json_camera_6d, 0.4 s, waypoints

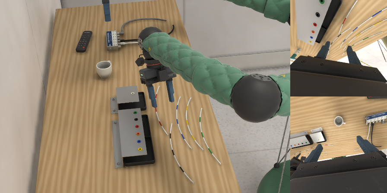R -140 -318 1786, 5 80 60, -10 -59 80, 110. L 59 15 1617, 18 95 27, 89 -28 37, 55. Camera 1101, -5 -80 -60
{"right": {"position": [-0.140, -0.318, 1.786], "rotation": [-0.994, 0.098, -0.049, -0.098, -0.591, 0.801], "gripper": 0.110}, "left": {"position": [0.059, 0.015, 1.617], "rotation": [-0.423, -0.170, 0.890, 0.887, -0.276, 0.369], "gripper": 0.055}}

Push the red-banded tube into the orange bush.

{"right": {"position": [-0.140, -0.318, 1.786], "rotation": [-0.994, 0.098, -0.050, -0.098, -0.591, 0.801], "gripper": 0.110}, "left": {"position": [0.050, 0.040, 1.665], "rotation": [-0.221, -0.169, 0.961, 0.963, -0.193, 0.187], "gripper": 0.055}}
